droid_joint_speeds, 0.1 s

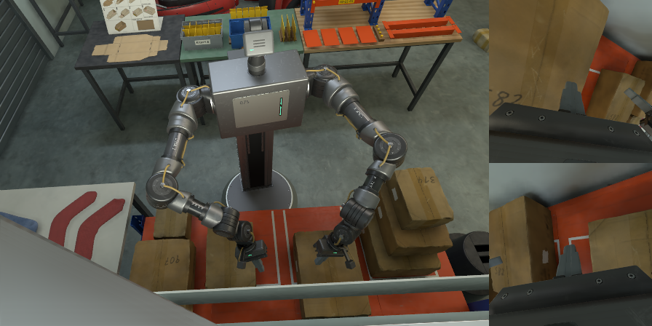R joints 89 24 -110 91 -41 -20 -23, 650 -105 167, 47 28 -84, -1 -95 -32, 0. L joints 91 21 -111 74 -44 11 -33, 666 114 179, 19 -40 -90, -5 -92 39, 0. Torso joints 829. Base. Camera 907 -143 1318, -54 4 -84, 16 99 -6

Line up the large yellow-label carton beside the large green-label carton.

[0.00, 0.06, 0.00, 0.05, 0.03, -0.01, -0.02, 1.00, 0.02, -0.02, 0.01, 0.05, -0.02, -0.05, 0.05, 1.00, 0.000, 0.084, 0.001, 0.16]
